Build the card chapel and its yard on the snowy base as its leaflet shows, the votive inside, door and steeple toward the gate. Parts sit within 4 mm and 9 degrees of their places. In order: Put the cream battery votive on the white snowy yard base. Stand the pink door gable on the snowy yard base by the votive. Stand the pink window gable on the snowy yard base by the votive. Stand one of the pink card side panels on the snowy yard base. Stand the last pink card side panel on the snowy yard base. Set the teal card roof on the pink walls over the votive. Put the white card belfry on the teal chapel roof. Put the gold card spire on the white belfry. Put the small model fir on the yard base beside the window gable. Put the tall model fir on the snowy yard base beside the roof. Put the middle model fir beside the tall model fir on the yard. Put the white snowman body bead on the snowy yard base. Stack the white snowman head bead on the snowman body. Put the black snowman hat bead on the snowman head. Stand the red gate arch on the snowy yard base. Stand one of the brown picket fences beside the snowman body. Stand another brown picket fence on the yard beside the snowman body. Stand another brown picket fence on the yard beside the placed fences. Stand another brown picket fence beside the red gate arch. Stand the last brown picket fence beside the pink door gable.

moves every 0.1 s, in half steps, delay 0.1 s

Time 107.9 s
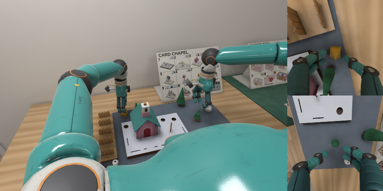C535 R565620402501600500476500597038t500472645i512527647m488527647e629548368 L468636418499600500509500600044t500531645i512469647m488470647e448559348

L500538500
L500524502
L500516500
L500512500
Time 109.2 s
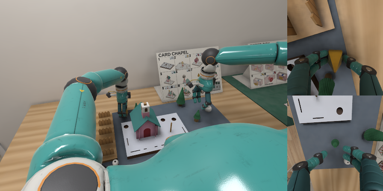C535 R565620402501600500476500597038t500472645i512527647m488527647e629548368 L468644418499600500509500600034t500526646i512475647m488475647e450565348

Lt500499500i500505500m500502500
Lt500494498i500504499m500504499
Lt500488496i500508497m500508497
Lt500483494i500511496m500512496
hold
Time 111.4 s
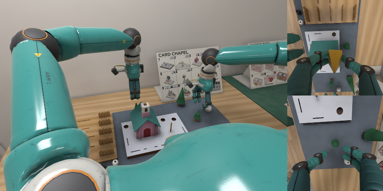C535 R565621402501600500476500597038t500472645i512527647m488527647e629548368 L487595392499600501483499599028t500523645i512477647m488478647e438528337

L539468450498492500500
L530486460
L523502473500498500500
L512514484500498500500
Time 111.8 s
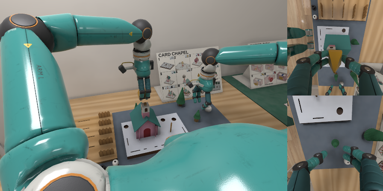C535 R565620402501600500476500597038t500472645i512527647m488527647e629548368 L496588381499600500478500598028t500523645i512477647m488478647e438521334

L506520493
L502516499
L500506498
hold
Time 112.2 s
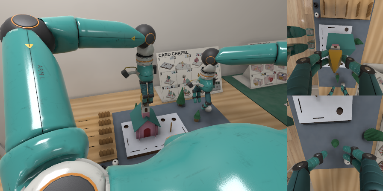C535 R565620402501600500476500597038t500472645i512527647m488527647e629548368 L497592379499600500477500597028t500523645i512477647m488478647e439522335

hold
hold
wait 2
L500502502498498500500
L501506504
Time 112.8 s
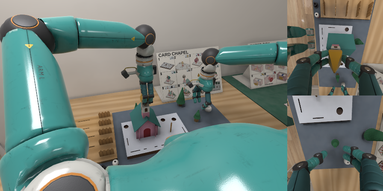C535 R565620402501600500476500597038t500472645i512527647m488527647e629548368 L497592379499600500477500597028t500523645i512477647m488478647e438522334

L501508502498500500500
L500508500
L500508500
L500508500
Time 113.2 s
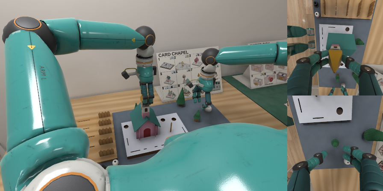C535 R565620402501600500476500597038t500472645i512527647m488527647e629548368 L498593379500600499476501597028t500523645i512477647m488478647e439523335

L500512500
L500518498
hold
L500504500
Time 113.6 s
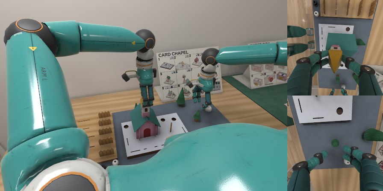C535 R565620402501600500476500597038t500472645i512527647m488527647e629548368 L498596379500600499476501597028t500523645i512477647m488478647e439524336

hold
hold
R500508500t500498500i500502500m500502500 Lt500492498i500506498m500506498
R500516500 Lt500501500i500501500m500501500
R500520500 Lt500502500i500498500m500498500
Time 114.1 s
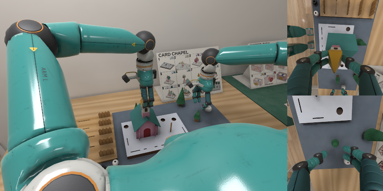C535 R565621402501600500476500597039t500472645i512527647m488527647e629548368 L498596379500600499476501597028t500523645i512477647m488477647e439524336

R500516500 Lt500503500i500497500m500497500
Lt500503500i500496500m500496500
L500498500t500505500i500495500m500495500
L500486500
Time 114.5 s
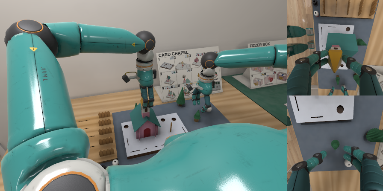C535 R565624402501600500476500597042t500470645i512529647m488529647e628550368 L498596379500600499476501597035t500526646i512475647m488475647e439525336

R500500500 L500470500
L500452500
L500438500
L500440500e505472487
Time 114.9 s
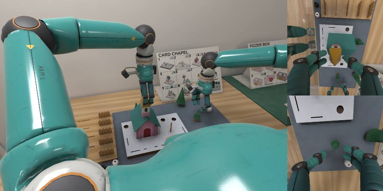C535 R565624402501600500476500597042t500470645i512529647m488529647e628550368 L498590379500600499476501597042t500530646i512471647m488471647e439522335

L496452499e503474486
L484470496
L471486493
L450502488
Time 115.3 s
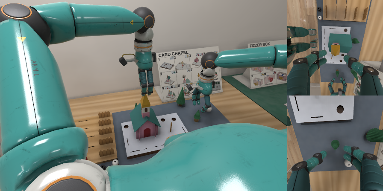C535 R565624402501600500476500597042t500470645i512529647m488529647e628550368 L496579378500600499476501597043t500530646i512471647m488471647e439517332

L432514483
L418522480
L411526478500500500500
L407528477
